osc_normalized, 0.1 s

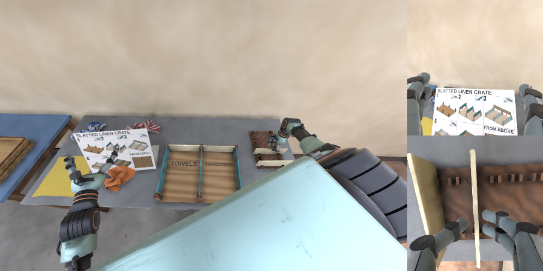R 339 -647 111, 0 1 -100, 91 -42 0, 20, tips 0 -19 146, 12 19 146, -12 18 146. L 509 249 434, 99 -11 -5, -11 -98 -17, 126, tips 0 75 145, 12 -74 147, -12 -74 147. Base. Head -25 55. Camera 116 -32 903, 52 -24 -82, -42 -91 0

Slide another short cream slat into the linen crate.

[-0.005, -0.007, -0.007, 0.000, 0.000, 0.000, 0.67, 0.000, 0.000, 0.000, 0.000, 0.000, 0.000, 0.000, 0.000, 0.000, 0.000, 0.000, 0.000, 0.000, 0.000, 0.000, -1.00, 0.000, 0.000, 0.000, 0.000, 0.000, 0.000, 0.000, 0.000, 0.000, 0.000, 0.000, 0.000, 0.000, 0.000]
